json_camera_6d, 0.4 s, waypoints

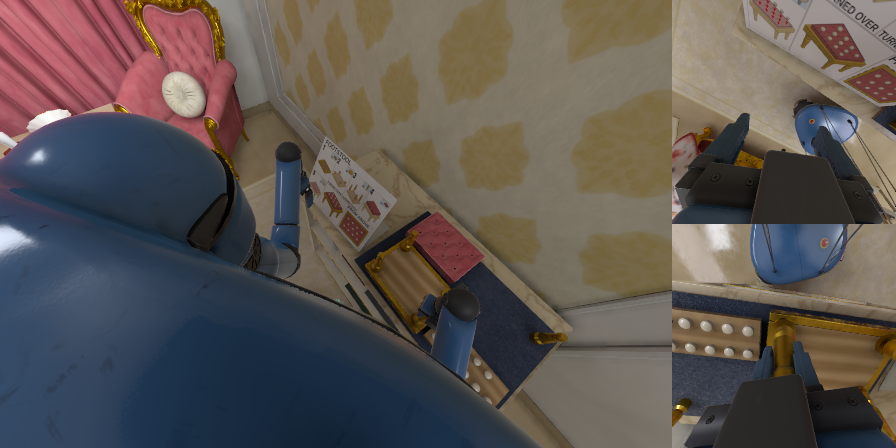R 289 296 717, -1 49 87, -80 -53 29, 28. L -144 -104 877, 0 48 88, 82 50 -27, 94. Base. Camera 916, 0 -48 -87
{"right": {"position": [0.289, 0.296, 0.717], "rotation": [-0.604, 0.694, -0.392, -0.797, -0.529, 0.291], "gripper": 0.028}, "left": {"position": [-0.144, -0.104, 0.877], "rotation": [0.566, -0.722, 0.398, 0.825, 0.495, -0.273], "gripper": 0.094}, "base": [0.000, 0.000, 0.000]}

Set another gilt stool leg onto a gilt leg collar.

{"right": {"position": [0.290, 0.300, 0.717], "rotation": [-0.604, 0.697, -0.387, -0.797, -0.531, 0.289], "gripper": 0.000}, "left": {"position": [-0.142, -0.104, 0.876], "rotation": [0.565, -0.722, 0.399, 0.825, 0.497, -0.270], "gripper": 0.094}, "base": [0.000, 0.000, 0.000]}
